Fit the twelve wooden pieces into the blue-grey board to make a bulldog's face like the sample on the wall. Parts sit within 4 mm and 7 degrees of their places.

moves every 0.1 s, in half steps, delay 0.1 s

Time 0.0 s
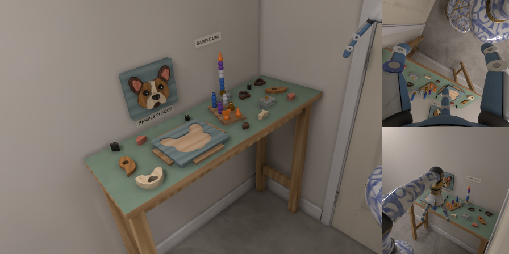C531 R634568449500600500427500432142t500418647i571541647m429541647e689515391

hold
R500494500
R500480500e500482500
R500464500e500464500
R500456500e500456500
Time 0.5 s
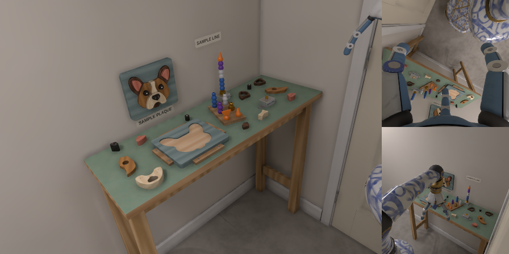C531 R634565449500600500427500432142t500418647i571541647m429541647e689514391

R500460500e500458500
R500470500e502464500
hold
hold
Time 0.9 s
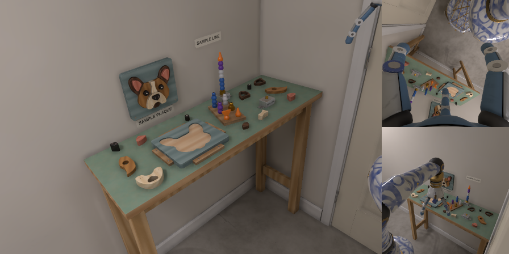C531 R634557449500600500427500432142t500418647i571541647m429541647e689505391

hold
hold
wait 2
B503502500
B509504500
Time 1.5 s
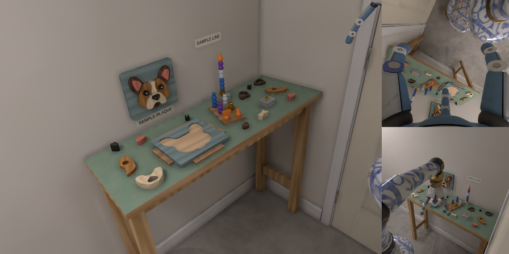C531 R634557449500600500427500432142t500418647i571541647m429541647e690504391

B515507500
B521510500
B526513500
B531516500
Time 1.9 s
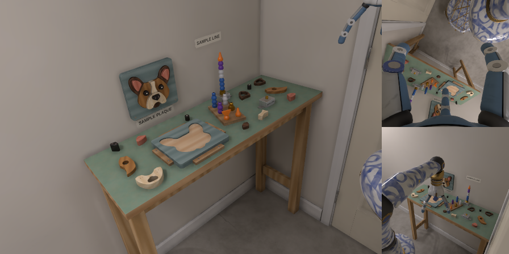C531 R628557451500600500427499432142t500418647i571541647m429541647e684504393

B536518500
B540519500
B543521500
B546523500
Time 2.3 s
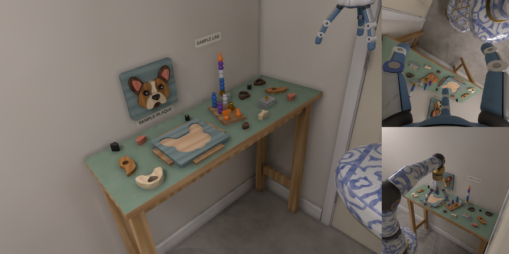C531 R612557457500600500427500432142t500418647i571541647m429541647e668504399

B548524500
B549524501
B549524501
B549524500
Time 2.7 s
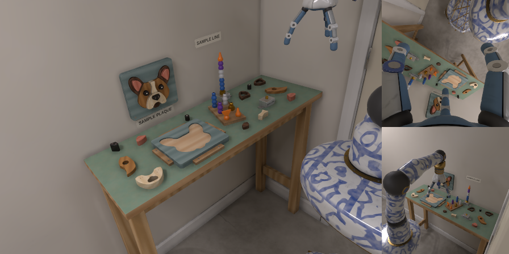C531 R591557465500600500427500432142t500418647i571541647m429541647e647504407

B549524500
B547523500
B545522500
B542521500
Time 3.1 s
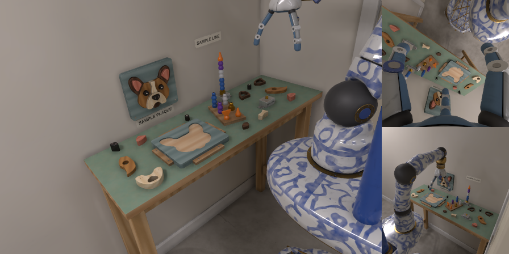C531 R569557473500600500427500432142t500418647i571541647m429541647e625504415

B538519500
B535517500
B529514500
B524512500
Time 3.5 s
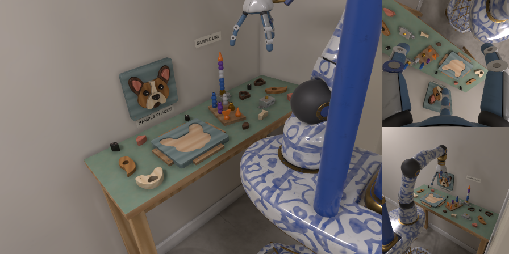C531 R551557480500600500427500432142t500418647i571541647m429541647e607504422

B519509500
B513506500
B507503500
hold
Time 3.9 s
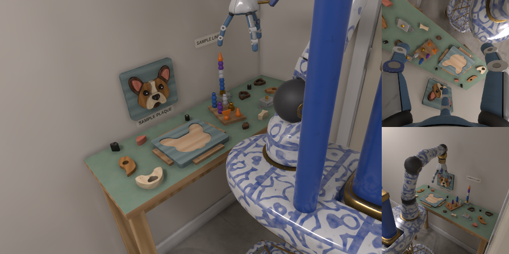C531 R542557483500600499427500432142t500418647i571541647m429541647e599504425

hold
hold
R496500499t500505500i495497500m505497500
R488500497t500511500i491495500m509495500
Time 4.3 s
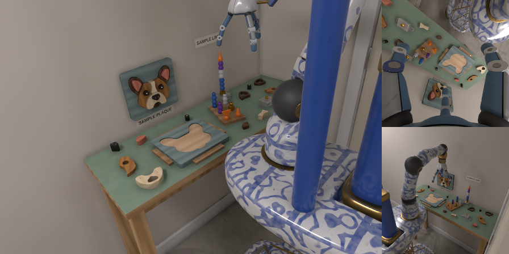C531 R542557483500600500427500432142t500418647i571541647m429541647e598504425

R471500491500502500500t500512500i490494500m510494500
R450500487500504500500t500510499i491495499m509495499
R425500479500506500500t500507500i491495500m509495500
R406502473500508500500t500505500i490495500m509495500
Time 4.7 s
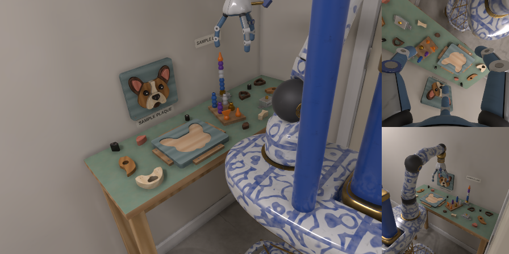C531 R536557482500600500426500433122t500431647i560534647m440534647e594502426

R394508470500508500500t500505500i490494500m510494500
R390516469500508502500t500506500i490494500m510494500
R386530468500508502500t500507500i490494500m510494500
R386544468500508502500t500508500i490494500m510494500
